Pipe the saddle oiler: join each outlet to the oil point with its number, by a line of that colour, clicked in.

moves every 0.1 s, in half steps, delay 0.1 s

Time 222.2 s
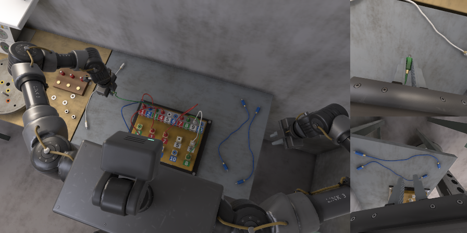C573 R592765303470595497511500401021e629668254 L411794369507600498536500593013e365684354

L530484428486498463500
L539482415486500463500
L548480408484500462500
L554478408484498462500e458506462
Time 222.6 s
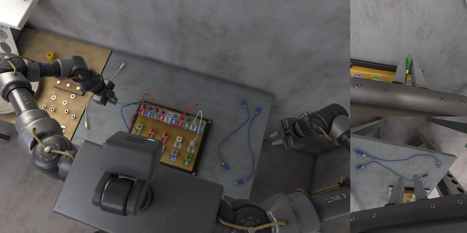C573 R592765303470595497511500401021e629668254 L418791355529595489535500594013e352686345

L561474415486498461500
L568472420486498461500
L571472428486498463500
L570476438488498467500
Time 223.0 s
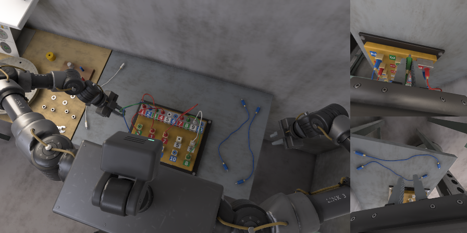C573 R592765303470595497511500401021e629668254 L431785338553583482534499594013e347688339

L563488449489498475500
L554504462492498483500
L544518475497498490500e524530514
L531526485e528526517
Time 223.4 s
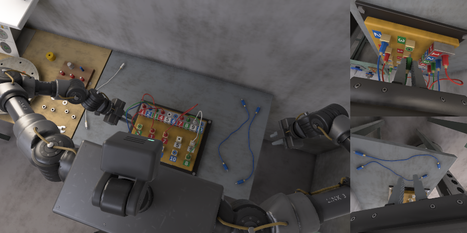C573 R592765303470595497511500401021e629668254 L443785330564573478532500595013e349694339

L519524492500500498500
L512516495
L506508497
L502502500
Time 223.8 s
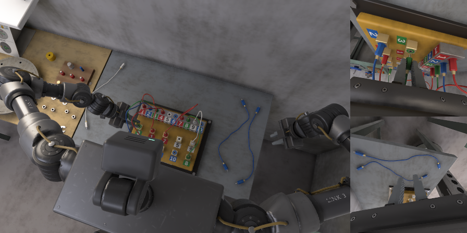C573 R592765303470595497511500401021e629668254 L446789329565573478532500595013e352697341

hold
hold
L498504500
L498508500
L498512500
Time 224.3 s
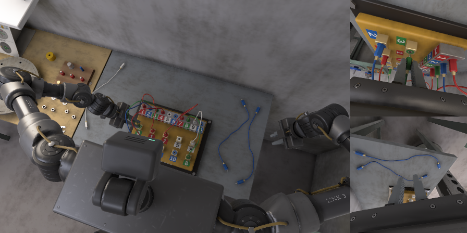C573 R592765303470595497511500401021e629668254 L446790329565573478532500595013e353698341

L500512500
L500514498
L500516500
L498512500
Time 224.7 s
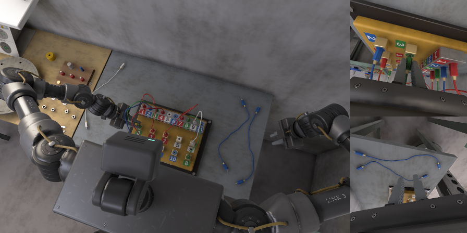C573 R592765303470595497511500401021e629668254 L446792329565573478532500595013e353699341

hold
hold
L498512500
L498516500
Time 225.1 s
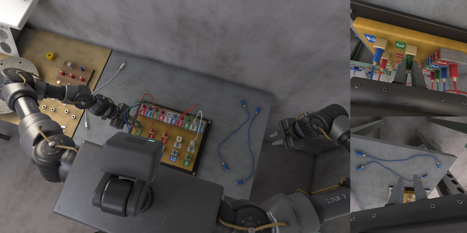C573 R592765303470595497511500401021e629668254 L446792329566572478532500595013e353699341

L498520500
L500522500
hold
L498518500
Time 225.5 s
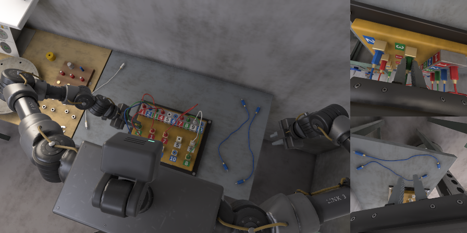C573 R592765303470595497511500401021e629668254 L446793329566572478532499595013e354700341

hold
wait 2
L498508500
L498498500
L500496500
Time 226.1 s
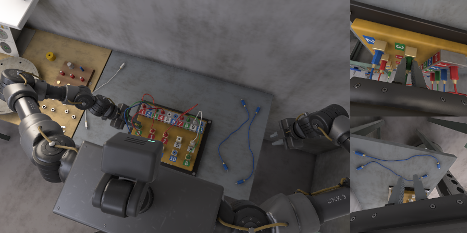C573 R592765303470595497511500401021e629669254 L446793329565572478532500595013e354700341

hold
hold
hold
hold
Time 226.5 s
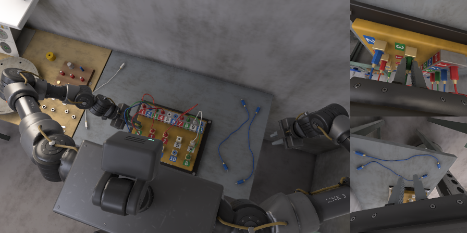C573 R592765303470595497511500401021e629668254 L446793329565573478532500595013e354700341

L498498500500500500510
L500500500500500500508
hold
hold
hold
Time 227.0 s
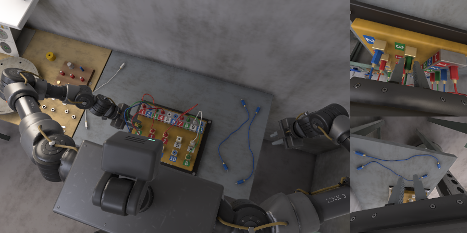C573 R592765303470595497511500401021e629668254 L446793329565573478532500595021e354700341

hold
hold
L494494501
L488486503
L481474506
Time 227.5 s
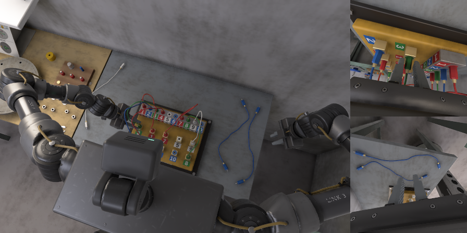C573 R592765303470595497511500401021e629668254 L445792329565573478532500595021e353699341

L471464509
L461456514
L454454517
L444460520
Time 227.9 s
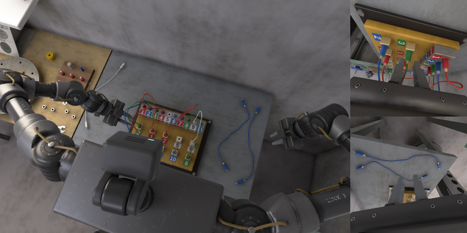C573 R592765303470595497511500401021e629668254 L436782333565573478532500595021e345691336

L438468525500502500500
L438480537501506506500e478462484
L445490552503512510500
L459502567506520515500
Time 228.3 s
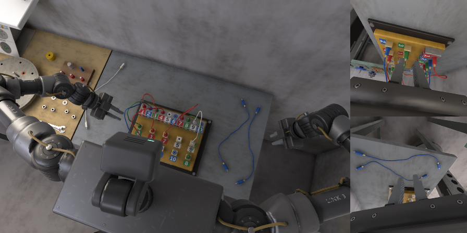C573 R591765303470595497511500401021e629668254 L425778339561576477536500593021e340684332

L472510577508526519500
L481514583511528523500
L483514586513530523500
L483514586515530523500
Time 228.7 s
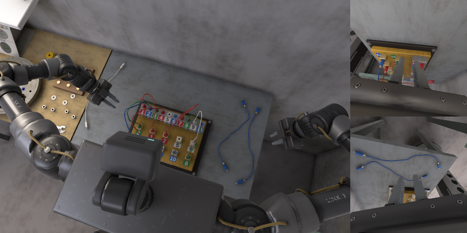C573 R592765303470595497511500401021e629668254 L419781358542586472556500583021e350682343

L485514586516530522500
L485514582518530522500
L486514576518530522500e572482549
L489514568520530520500
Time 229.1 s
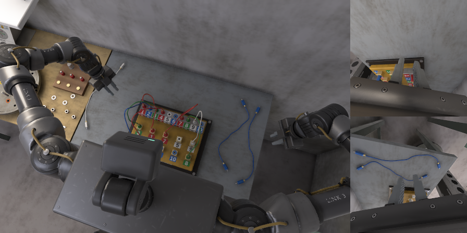C573 R592765303470595497511500401021e629668254 L416784375523594476572500569021e364680354

L492514557520528518500
L493514549522528518500
L495514545524528518500
L497514543524530516500e525510509
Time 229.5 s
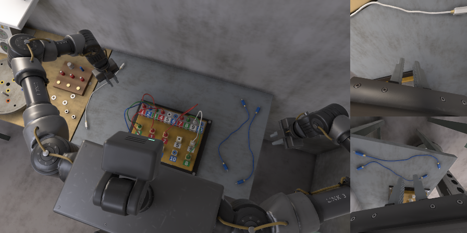C573 R592765303470595497511500401021e629668254 L415786384510599486583500556021e374678360

L497514543524530514500e521512508
L497514543524528514500e517508504
L497512543525528511500e510512503
L498512540527528509500e502514500
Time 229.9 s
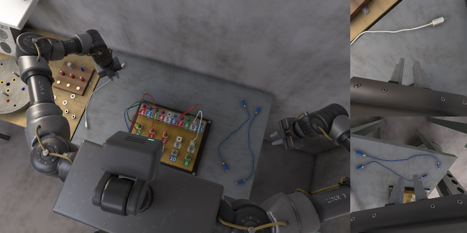C573 R592765303470595497511500401021e629668254 L414789392499600502593500537021e378681361

L496510539527528509500
L495510533527528507500
L497506528527528505500
L496504521526528503500e470514485
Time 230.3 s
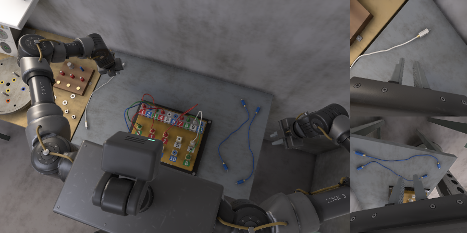C573 R592765303470595497511500401021e629668254 L413791400496597524599500515021e377682360

L498502516526530503500e462518480
L496502515526530501500
L498500516528528499500
L498500514528528499500
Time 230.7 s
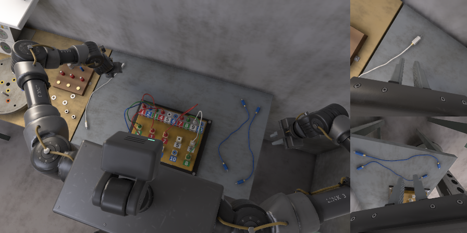C573 R592765303470595497511500401021e629668254 L413792404502591542600500494021e369685356

L498502514528528497500e450522467
L498502514526528495500e448524463
L496500515525528493500
L498500514527530491500
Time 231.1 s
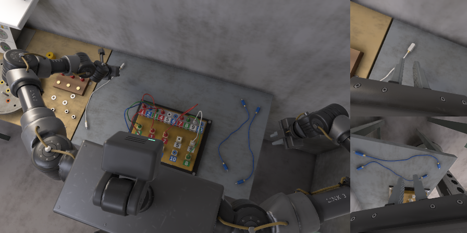C573 R592765303470595497511500401021e629668254 L412792406513583555597500477021e360689350

L498502514527530491500e460530462
L498502514527530489500
L498502514525530489500
L498504514523528487500
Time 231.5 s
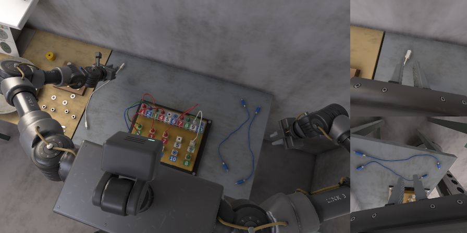C573 R592765303470595497511500401021e629668254 L412792410533569565589501454021e354695344

L497510512519524488500
L499520510515518490500
L503526506510512495500
L502526504506506497500
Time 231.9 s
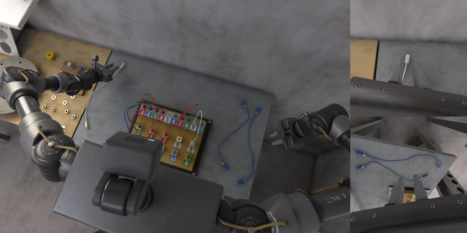C573 R592765303470595497511500401021e629668254 L411796411543561566583500445021e355701342

L502520502
L500512500
hold
hold
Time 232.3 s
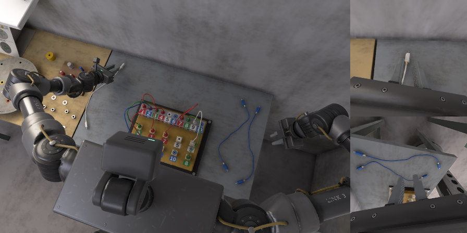C573 R592765303470595497511500401021e629668254 L411799412544560567583500444021e357703342

L500500500
hold
L502502504500500500505
L507508509
L514514519
L519522528
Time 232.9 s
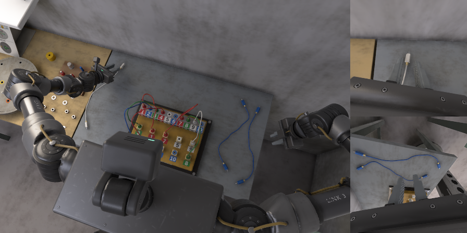C573 R592765303470595497511500401021e629668254 L412800413544560567583500444026e359705343

L521528530
L519530526500502500500
L512526519
L507526511
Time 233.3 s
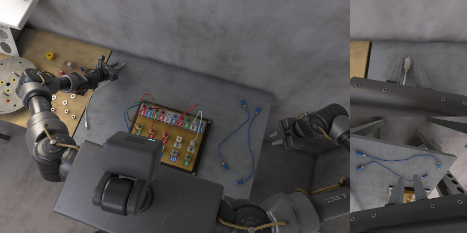C573 R592765303470595497511500401021e629668254 L416805419545560566582500443026e366711346

L502522504
L500518502
L500508502
hold
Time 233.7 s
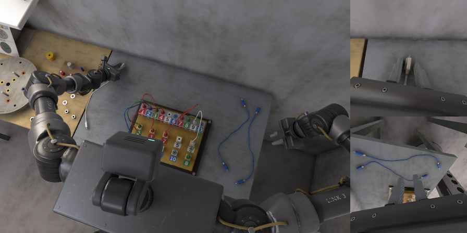C573 R592765303470595497511500401021e629668254 L417809420545560566582500443026e369714345

hold
L500502500500500500474
hold
hold
hold
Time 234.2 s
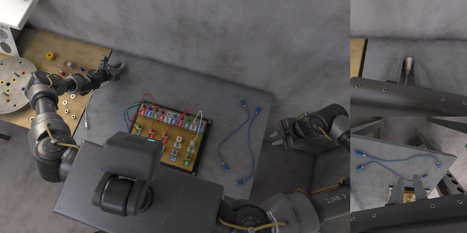C573 R592765303470595497511500401021e629668254 L417809420545560566582500443016e369714345

hold
hold
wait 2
L500494502
L500484500
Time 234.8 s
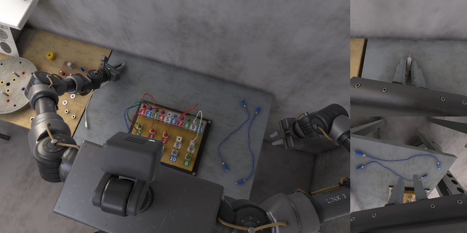C573 R592765303470595497511500401021e629668254 L417809420545560566582500443013e369714345

L504468498498500502500
L511456493494498503500
L528450483487498507500
L546450475479498512500e495430527
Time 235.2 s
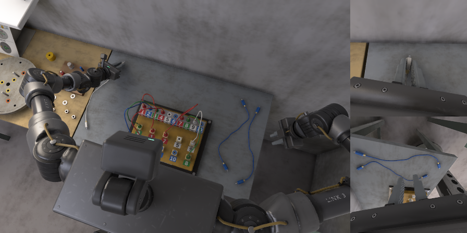C573 R592765303470595497511500401021e629668254 L419803419543562565583500444013e364706347

L561454465474496517500e512430535
L572458458468496520500e531434541
L577462453466496522500
L578460455466496522500
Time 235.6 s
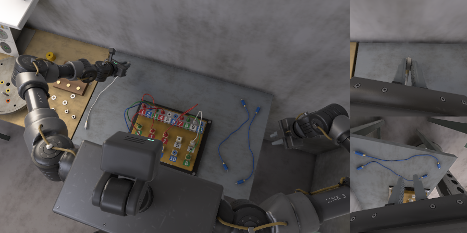C573 R592765303470595497511500401021e629668254 L433792410532580550585500447013e369692355

L575464454464494522500
L573466454464494522500
L571470454464492522500
L571474454464492522500
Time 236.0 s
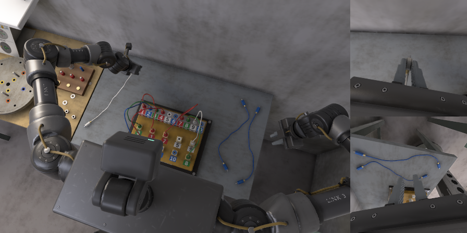C573 R592765303470595497511500401021e629668254 L446786402520592533586499449013e387685364

L569478452464492522500e620470527
L569478452464492520500
L569476452464492518500
L569476450464490518500
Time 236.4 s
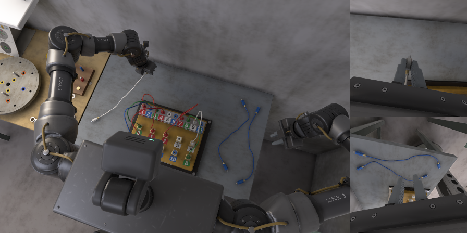C573 R592765303470595497511500401021e629668254 L460781393505599509589500454013e411680368

L569478448464492518500
L567480447464492518500
L562486439464492516500e620498477
L551492428464492516500e607502470
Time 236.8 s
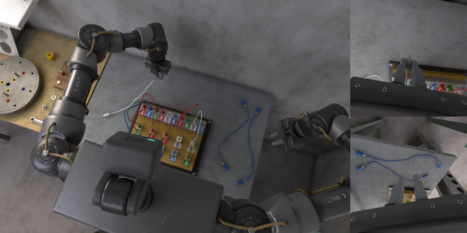C573 R592765303470595497511500401021e629668254 L474777382493598483592500460013e436680365

L537502416465492514500e586508475
L526510405465492514500e568518475
L517516400465494514500e558524474
L514520404467494512500e548532477
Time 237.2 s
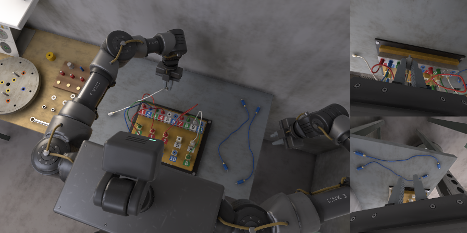C573 R592765303470595497511500401021e629668254 L482778364484590459594500465013e451683360

L509524419473496509500
L503528431481496506500
L497530450490498503500
L492530467
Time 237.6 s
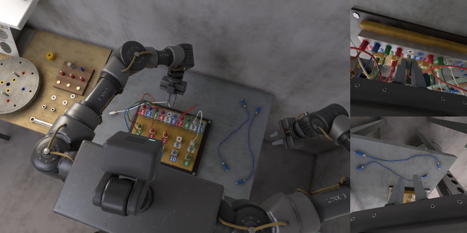C573 R592765303470595497511500401021e629668254 L483784347481580443595500468013e455690357

L492524479
L495516487
L497508494
hold
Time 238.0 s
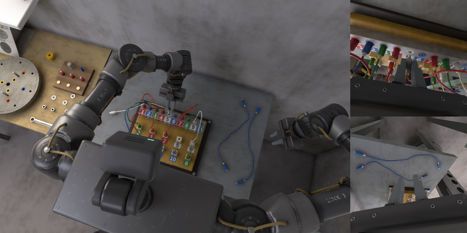C573 R592765303470595497511500401021e629668254 L482787344481580443595500468013e453693357

hold
hold
L498504500
L498510502
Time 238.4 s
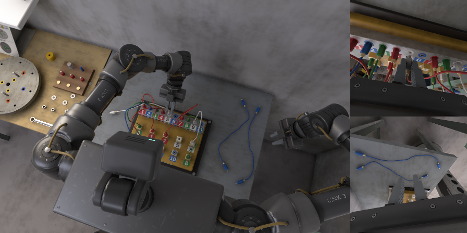C573 R592765303470595497511500401021e629668254 L482788344481580443595500468013e453693357

L500512500
L500512500
L500514500
L500516500
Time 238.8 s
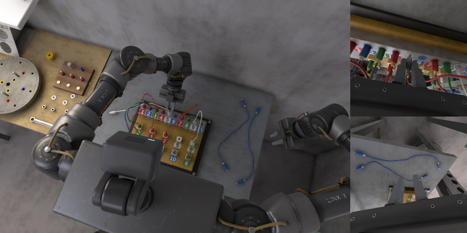C573 R592765303470595497511500401021e629668254 L482790344481580443595500468013e454695356

hold
L500508502
hold
hold
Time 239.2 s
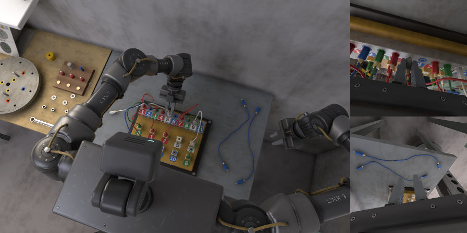C573 R592765303470595497511500401021e629668254 L482791344480580443595500468013e455696355

L500512502
L500516502
L500520502
L500520502
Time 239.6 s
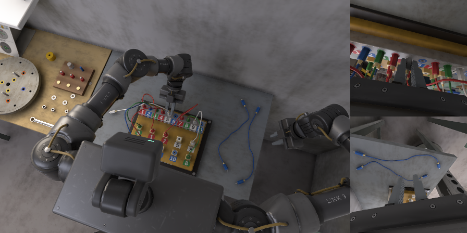C573 R592765303470595497511500401021e629668254 L482792344480579443595500468013e456697355

L500518502
hold
hold
L500508502
